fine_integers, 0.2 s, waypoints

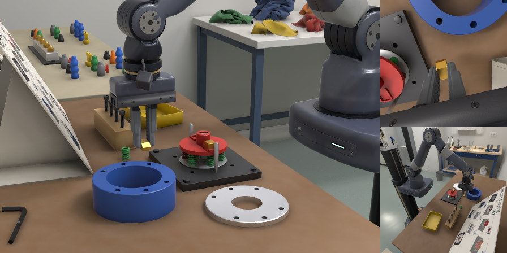R 565 -20 932, -1 -1 -100, 99 -13 0, 15. Base. Camera 1043 947 1329, -48 -81 -33, -86 51 0
56483,-2003,93242,23590,20724,-146,1474,0,0,0

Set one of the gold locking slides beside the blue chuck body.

56727,-2001,87664,23514,20757,62,9,52,73,-4
